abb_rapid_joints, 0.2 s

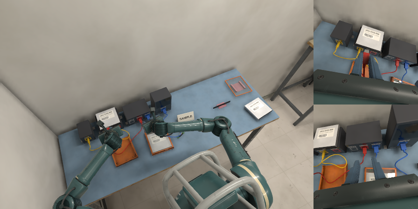R joints 75 17 -78 94 -144 80 68, 580 5 158, 68 11 -72, 14 -99 -2, 31. L joints 88 49 -85 106 -131 74 67, 594 222 208, 70 7 -71, 10 -100 0, 16. Torso joints 417. Base. Camera 22 151 1196, 52 -19 -83, -40 -91 -4
T_ROB_R: MoveAbsJ [75.2,16.8,-78.0,94.4,-143.6,80.4,68.2], vmax, fine, tool0;
T_ROB_R: g_MoveTo 30.6;
T_ROB_L: MoveAbsJ [88.4,48.7,-85.4,106.0,-130.7,73.9,67.5], vmax, fine, tool0;
T_ROB_L: g_MoveTo 15.6;
Set_torso [417.2];
Set_base [0.0,0.0,0.0];

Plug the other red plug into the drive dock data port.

T_ROB_R: MoveAbsJ [75.4,28.1,-75.5,107.2,-140.8,79.1,64.7], vmax, fine, tool0;
T_ROB_L: MoveAbsJ [84.1,44.8,-88.0,101.8,-135.4,67.7,68.6], vmax, fine, tool0;
T_ROB_L: g_MoveTo 0.0;
Set_torso [416.3];
Set_base [-0.1,0.0,0.0];
